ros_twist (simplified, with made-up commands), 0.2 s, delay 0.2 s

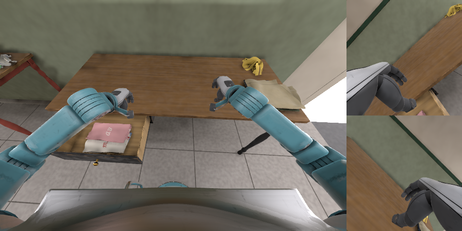R 518 -196 1022, 42 -1 -91, 91 1 42, 50, tips 15 14 125, 21 79 125, 4 80 125. L 449 195 1002, 18 0 -98, -98 0 -18, 50, tips 15 -14 124, 21 -79 125, 4 -80 125. Base. Head 0 55. Camera 123 2 1400, 57 0 -82, 0 -100 0

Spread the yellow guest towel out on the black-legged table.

right_twist: {linear: {x: 0.000, y: 0.000, z: 0.000}, angular: {x: 0.00, y: 0.00, z: 0.00}}
right_gripper: {position: 0.050}
right_thumb: {thumb_x: 0.000, thumb_y: 0.000, thumb_z: 0.000}
right_index: {index_x: 0.000, index_y: 0.000, index_z: 0.000}
right_middle: {middle_x: 0.000, middle_y: 0.000, middle_z: 0.000}
left_twist: {linear: {x: 0.000, y: 0.000, z: 0.000}, angular: {x: 0.00, y: 0.00, z: 0.00}}
left_gripper: {position: 0.049}
left_thumb: {thumb_x: 0.000, thumb_y: 0.000, thumb_z: 0.000}
left_index: {index_x: 0.000, index_y: 0.000, index_z: 0.000}
left_middle: {middle_x: 0.000, middle_y: 0.000, middle_z: 0.000}
cmd_vel: {linear: {x: 0.114, y: -0.160}, angular: {z: 0.00}}
head: {pan: 0.00, tilt: 0.00}
